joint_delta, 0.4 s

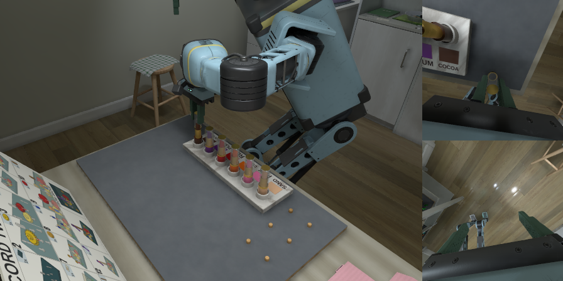R joints 8 125 38 110 123 -88 38, 438 -345 246, 0 0 -100, 0 -100 0, 110. L joints -44 123 72 136 91 -80 114, 370 225 50, 1 1 -100, 58 -82 0, 23. Torso joints 337. Base. Camera 384 1123 614, -5 -81 -59, -100 6 0

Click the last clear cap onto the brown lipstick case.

R500501500501500500501500 L564471523500577462465477 B500500500
